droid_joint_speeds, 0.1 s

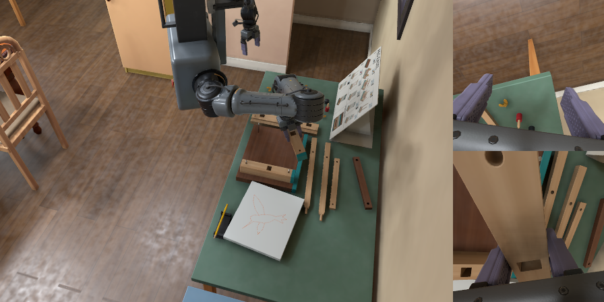R joints 105 33 -120 131 -72 -20 -85, 390 -174 171, 28 -8 -96, 96 2 28, 46. L joints 93 94 -102 115 -77 -3 58, 338 499 171, 8 -5 -100, 78 62 3, 94. Torso joints 423. Base. Camera -65 -1324 1464, 9 65 -75, 99 -16 -2

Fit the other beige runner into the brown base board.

[-0.10, -0.56, 0.03, -0.22, -0.01, 0.10, -0.84, 0.62, -0.03, -0.02, -0.04, -0.03, 0.07, -0.02, -0.02, 0.00, 0.022, 0.000, 0.000, 0.00]
